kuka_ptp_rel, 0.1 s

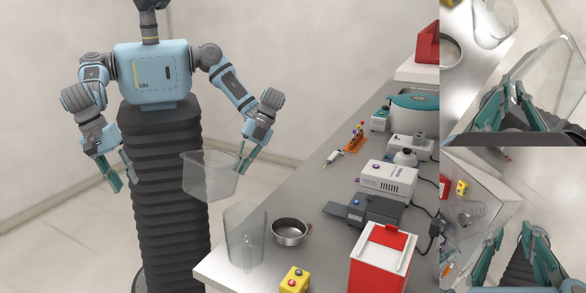R joints 79 -5 33 18 -104 -160, 585 -93 262, 9 32 -94, -14 -93 -33, 36. L joints 31 30 100 65 -104 16, 459 230 190, 28 -53 -80, -17 -85 51, 11. Torso joints 487. Camera 1411 37 708, -90 13 -42, 16 99 -5

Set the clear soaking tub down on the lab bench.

R: PTP_REL {A1 -0.05, A2 -0.02, A3 0.12, A4 -0.01, A5 -0.06, A6 0.03}
L: PTP_REL {A1 -1.74, A2 4.55, A3 -0.66, A4 2.97, A5 2.06, A6 -1.64}
L: GRIP(0.0)
